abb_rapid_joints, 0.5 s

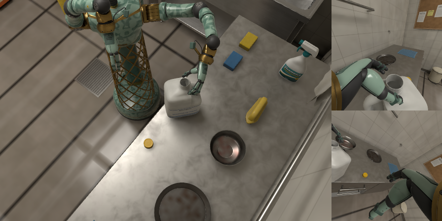R joints 153 -6 68 43 -55 -93 45, 396 12 1294, 0 0 -100, 100 0 0, 81, tips 13 -10 103, 18 89 104, 3 90 105. L joints 141 66 49 75 -42 -53 21, 482 285 1161, 13 -71 -69, -98 -17 0, 71, tips 12 4 104, 18 -80 106, 3 -79 105. Torso joints 719. Camera 994 134 2188, -37 4 -93, 13 99 -1
T_ROB_R: MoveAbsJ [153.2,-6.2,68.0,42.8,-54.8,-93.4,45.0], vmax, fine, tool0;
T_ROB_R: g_MoveTo 80.6;
T_ROB_R: Set_thumb [12.6,-10.3,103.3];
T_ROB_R: Set_index [17.8,89.0,104.3];
T_ROB_R: Set_middle [3.4,89.6,105.3];
T_ROB_L: MoveAbsJ [140.7,66.4,48.8,75.5,-42.3,-52.7,21.4], vmax, fine, tool0;
T_ROB_L: g_MoveTo 71.4;
T_ROB_L: Set_thumb [12.5,4.4,104.0];
T_ROB_L: Set_index [17.5,-79.9,105.6];
T_ROB_L: Set_middle [2.9,-79.3,105.0];
Set_torso [718.5];

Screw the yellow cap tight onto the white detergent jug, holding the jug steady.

T_ROB_L: MoveAbsJ [141.0,66.4,48.9,74.4,-42.0,-53.8,20.9], vmax, fine, tool0;
T_ROB_L: g_MoveTo 67.7;
T_ROB_L: Set_thumb [12.7,0.9,104.5];
T_ROB_L: Set_index [17.3,-79.8,105.7];
T_ROB_L: Set_middle [3.0,-79.1,105.1];
